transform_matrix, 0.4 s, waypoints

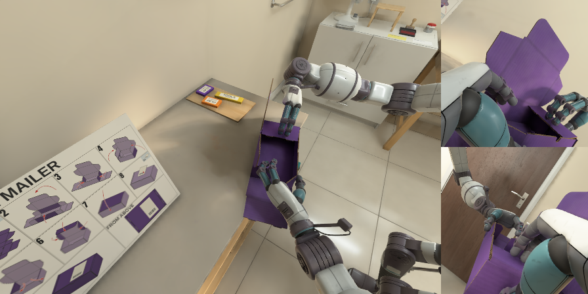R 712 -51 869, -13 51 -85, -20 82 53, 56, tips 21 20 154, 30 96 155, 6 96 154. L 631 134 862, 30 -92 -25, -92 -21 -33, 84, tips 23 -10 154, 30 -106 155, 9 -121 154. Base. Camera 581 588 1416, 38 -56 -74, -82 -58 2
right matrix: -0.970 -0.203 -0.134 0.712 -0.243 0.825 0.511 -0.051 0.007 0.528 -0.849 0.869; gripper: 0.056; thumb: 0.021 0.020 0.154; index: 0.030 0.096 0.155; middle: 0.006 0.096 0.154
left matrix: -0.253 -0.920 0.300 0.631 -0.327 -0.211 -0.921 0.134 0.911 -0.331 -0.247 0.862; gripper: 0.084; thumb: 0.023 -0.010 0.154; index: 0.030 -0.106 0.155; middle: 0.009 -0.121 0.154
base: 0.000 0.000 0.000

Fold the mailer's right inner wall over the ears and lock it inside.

right matrix: -0.970 -0.205 -0.132 0.713 -0.243 0.831 0.501 -0.051 0.007 0.518 -0.855 0.869; gripper: 0.055; thumb: 0.021 0.022 0.154; index: 0.030 0.097 0.155; middle: 0.006 0.095 0.154
left matrix: -0.238 -0.925 0.294 0.637 -0.321 -0.211 -0.923 0.136 0.916 -0.315 -0.247 0.858; gripper: 0.089; thumb: 0.021 -0.003 0.153; index: 0.030 -0.113 0.154; middle: 0.007 -0.116 0.154
